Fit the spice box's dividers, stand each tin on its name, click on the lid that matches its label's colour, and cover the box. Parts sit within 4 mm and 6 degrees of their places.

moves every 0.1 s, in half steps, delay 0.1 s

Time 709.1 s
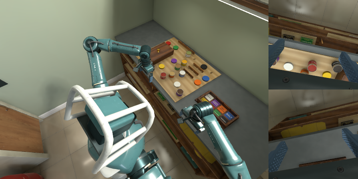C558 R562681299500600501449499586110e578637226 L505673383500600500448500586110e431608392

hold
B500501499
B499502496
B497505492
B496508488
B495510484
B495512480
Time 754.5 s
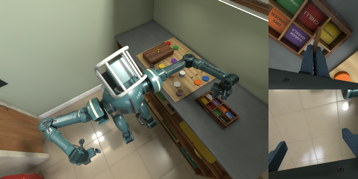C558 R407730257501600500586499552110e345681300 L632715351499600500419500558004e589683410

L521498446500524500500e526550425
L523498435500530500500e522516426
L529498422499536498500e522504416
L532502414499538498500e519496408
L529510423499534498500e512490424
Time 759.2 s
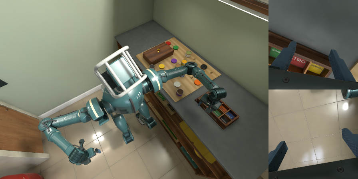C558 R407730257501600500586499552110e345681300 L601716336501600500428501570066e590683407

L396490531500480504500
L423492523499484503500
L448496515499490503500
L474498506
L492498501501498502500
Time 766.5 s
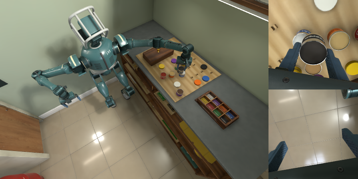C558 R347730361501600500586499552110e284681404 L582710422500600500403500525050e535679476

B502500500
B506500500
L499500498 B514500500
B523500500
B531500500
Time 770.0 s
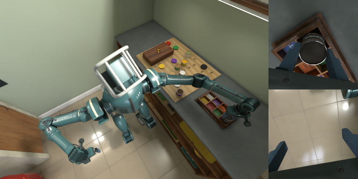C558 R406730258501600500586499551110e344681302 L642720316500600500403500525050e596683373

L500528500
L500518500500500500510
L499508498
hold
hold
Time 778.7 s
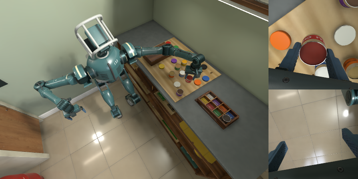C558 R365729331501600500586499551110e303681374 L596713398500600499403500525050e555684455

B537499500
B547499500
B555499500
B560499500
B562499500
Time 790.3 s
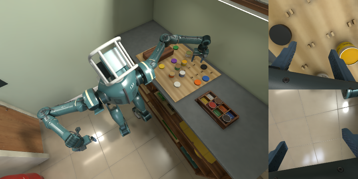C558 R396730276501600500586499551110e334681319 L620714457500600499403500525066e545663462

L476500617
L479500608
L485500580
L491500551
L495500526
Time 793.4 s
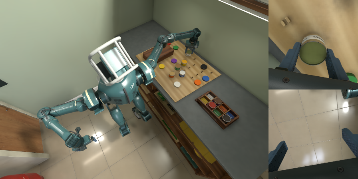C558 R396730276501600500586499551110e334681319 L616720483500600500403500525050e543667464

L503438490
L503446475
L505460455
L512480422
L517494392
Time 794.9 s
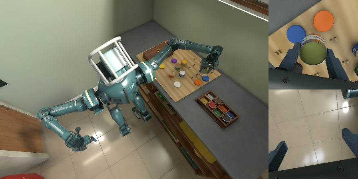C558 R396730276501600500586499551110e334681319 L627709403500600500403500525050e566666446

L520504373
L519502376
L519502382e557576397
L517502394499500498500
L512500417
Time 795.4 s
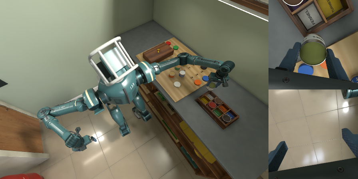C558 R396730276501600500586499551110e334681319 L631710371500600500403500525050e582684419

L508500445
L505500474
L501500493
hold
hold
L500516500
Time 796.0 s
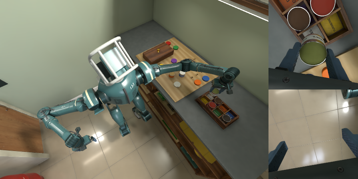C558 R396730276501600500586499551110e334681319 L632710363500600500403500525050e584686412

L497532499
L497540499
L500540500
L500540500
L500538500
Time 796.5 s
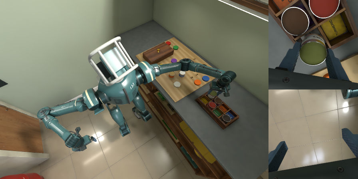C558 R396730276501600500586499551110e334681319 L632721363500600500403500525050e583688415

L500528500
L500518500500500500510
L500510500
hold
hold
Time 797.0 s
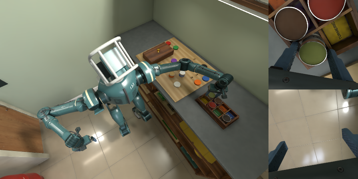C558 R396730276501600500586499551110e334681319 L632725363500600500403500525060e583688417

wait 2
L499482503
L496464506500500500506
L487456516
L478460531
L460474555
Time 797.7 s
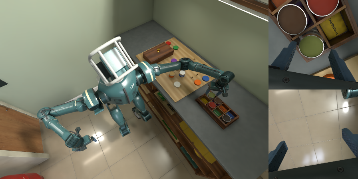C558 R396730276501600500586499551110e334681319 L630716367500600500403500525066e582685420

L441488578
L431494591e432402614
L426496595499502503500e415404604
L425500597e405418590
L424500600
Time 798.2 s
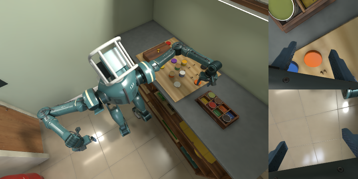C558 R396730276501600500586499551110e334681319 L614714388501600500403501526066e562662448

L424500600
L427500597
L431500591
L438500581e406494540
L454500562
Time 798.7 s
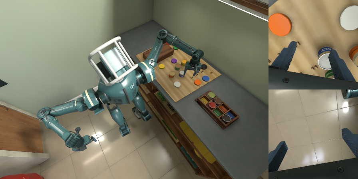C558 R396730276501600500586499551110e334681319 L594714415501600499403501526066e534653464

L472500542
L487500520
L496500506
hold
L500500500
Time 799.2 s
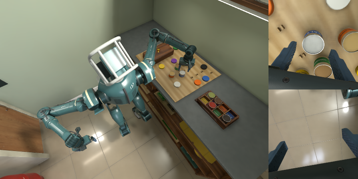C558 R396730276501600500586499551110e334681319 L589714422500600499403500526066e527653466

L500502500
L501516502
L502532504
L502540504
L501540502
L500530500
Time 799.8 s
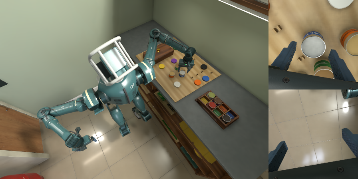C558 R396730276501600500586499551110e334681319 L589722423500600500403500526066e528655466

L499518498500500500470
L500508500
hold
hold
hold
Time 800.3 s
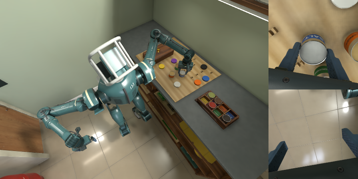C558 R396730276501600500586499551110e334681319 L589725423500600500403500526050e529655466

hold
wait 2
L500476500
L500454500
L503440497e496496500
L507438491
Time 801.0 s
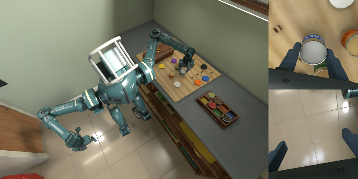C558 R396730276501600500586499551110e334681319 L589716423500600500403500526049e528654466

L518448475
L532462457
L551480430
L568494408
L578502395
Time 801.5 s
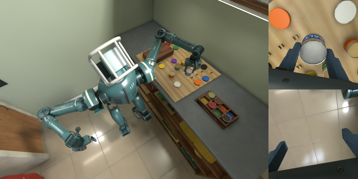C558 R396730276501600500586499551110e334681319 L600707407499600500403499526049e545652458

L579502392e615540432
L578502393e613562422
L576502396e604582415
L563502416e585594416
L548502437501498497500
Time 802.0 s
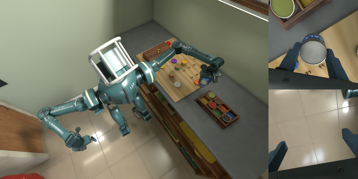C558 R396730276501600500586499551110e334681319 L621708378499600500403499526049e574671436

L542500449e548590422
L542502449e537558420
L545500441499500498500e530526419
L548498433e526506414
L547498436e521496414
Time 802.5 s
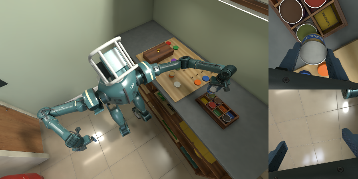C558 R396730276501600500586499551110e334681319 L631709363498600499403499525049e584684413

L539498447e513492430
L529498465
L517498482
L507500495501500497500
hold
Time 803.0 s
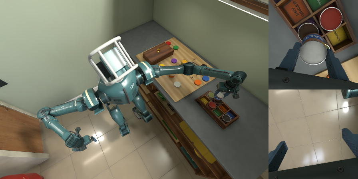C558 R396730276501600500586499551110e334681319 L638709355500600500403500525049e586683401

hold
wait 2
B505500500
B518500500
B534500499
B546500499
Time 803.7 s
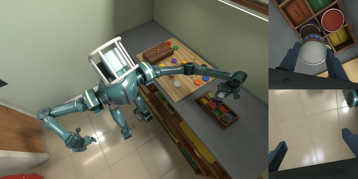C558 R400729270501600500586499551110e338681313 L641709349500600500403500525049e589683395

B553501499
B553501499
B546500499
B535500500
B520500500
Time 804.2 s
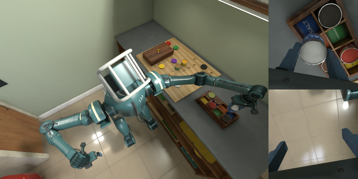C558 R412730249501600500586499551110e351681291 L654709326500600500403500525049e603683372

hold
hold
hold
hold
hold
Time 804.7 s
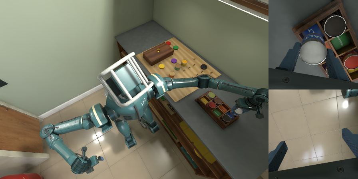C558 R414730246501600500586499551110e352681290 L655709324500600500403500525049e604683371

hold
L499516498
L501536497
L502542499
L500542500
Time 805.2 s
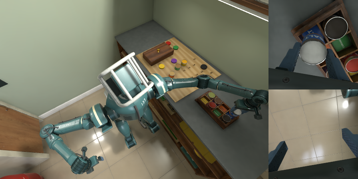C558 R414730246501600500586499551110e352681290 L655714324500600500403500525049e603685372

L499540498
L500538500
L501530502
L500520500500500500510
L499510498
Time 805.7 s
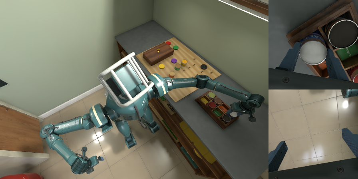C558 R414730246501600500586499551110e352681290 L656724324500600500403500525055e603688374

hold
hold
hold
hold
L500482504
L497464508500500500507
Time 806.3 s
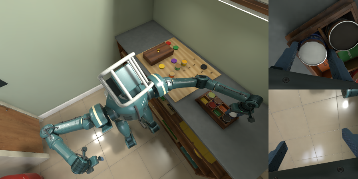C558 R414730246501600500586499551110e352681290 L655723324500600500403500525059e603688374

L492456518
L488462535
L479476565
L468488593
L463494610
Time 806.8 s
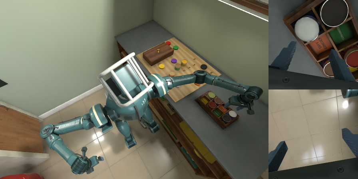C558 R414730246501600500586499551110e352681290 L650715341501600500403501525066e600684389

L458496614
L458498614e433424611
L459498616
L459500618
L459500618501502502500
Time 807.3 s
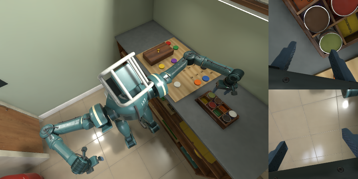C558 R414730246501600500586499551110e352681290 L640714370501600500403501525066e582665418

L460500615
L460500613
L462498608
L468498597e438496534
L475500573
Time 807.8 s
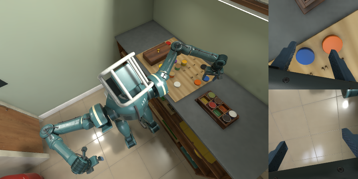C558 R414730246501600500586499551110e352681290 L630714400501600500403501526066e561658432

L483500548
L492500523
L499500507
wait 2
B499500500
B492500500
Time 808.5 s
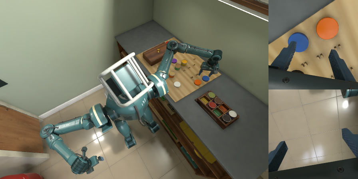C558 R414730246501600500586499551110e352681290 L628714407500600500403500526066e557658433

B480500500
B467500501
B455500501
B446500501
B441499501
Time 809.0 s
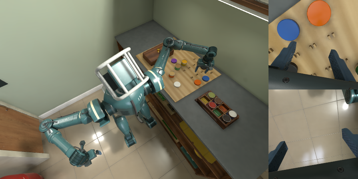C558 R406730260501600500586499551110e342681307 L619714421500600500403500526066e547658451

B440499501
B442500501
B447500501
B456500500
B467500500
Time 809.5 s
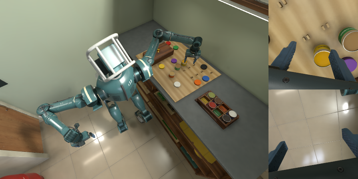C558 R389729289501600500586499551110e327681332 L602714451500600500403500526066e531658477

B480500500
B492500500
hold
hold
hold
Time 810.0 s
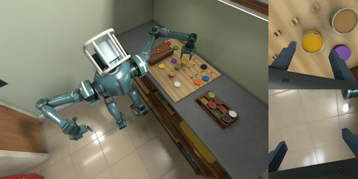C558 R386730293501600500586499551110e324681337 L599714455500600500403500526066e529658481

hold
L500502500
L501516502
L501532502
L503540501
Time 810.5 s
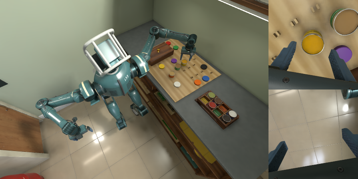C558 R386730293501600500586499551110e324681337 L599719455500600500403500526066e529659481

L503540501
L500530500
L500518500500500500469
hold
hold
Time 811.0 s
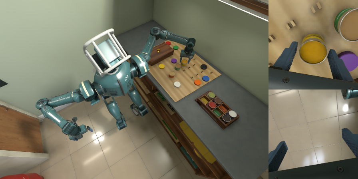C558 R386730293501600500586499551110e324681337 L600725455500600500403500526050e530660482

hold
hold
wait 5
L501500497
hold
hold
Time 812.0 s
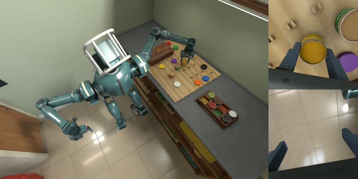C558 R386730293501600500586499551110e324681337 L600725455500600500403500526050e530660481

hold
L500476500
L500452500
L500438496
L501438487
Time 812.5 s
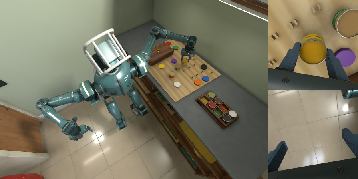C558 R386730294501600500586499551110e324681337 L600714454500600500403500526050e529658481

L506448467
L512462443
L520482410
L524498383e569514463
L527504370
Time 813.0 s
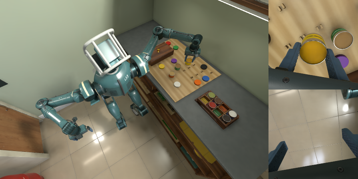C558 R386730294501600500586499551110e324681337 L604708435500600501403500526050e540657475

L529502370
L527504370
L527504368
L527504368
L528504372
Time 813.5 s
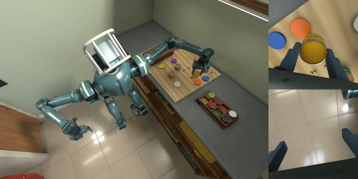C558 R386730294501600500586499551110e324681337 L611709399500600500403500526050e564672454

L527504385e563592378
L523504396e540546391
L521500397e527514401
L523502391499500498500e520504395
L523502396e512490402
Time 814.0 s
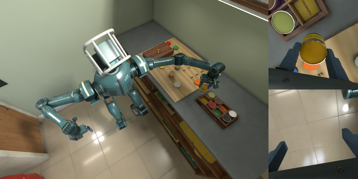C558 R386730294501600500586499551110e324681337 L617710368499600501403499525050e575685422

L517502420e506486424
L510500451e502486456
L506500478e499496481
hold
hold
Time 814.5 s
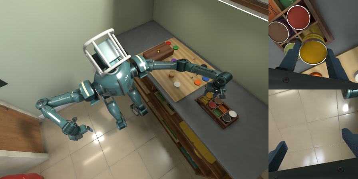C558 R386730293501600500586499551110e324681337 L619710356500600500403500525050e575683410

hold
L500516500
L499532498
L499540498
L500540500
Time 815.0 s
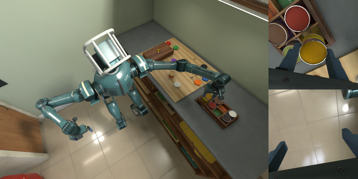C558 R386730293501600500586499551110e324681337 L619716356500600500403500525050e575686411

L498540501
L498536501
L500528500
L500520500500500500510
L500510500
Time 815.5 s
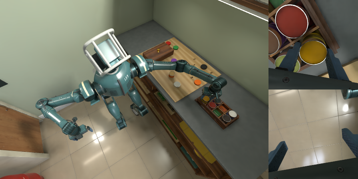C558 R386730293501600500586499551110e324681337 L619725356500600500403500525050e575689414

hold
hold
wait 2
L499480503
L497462508500500500506
L489456522
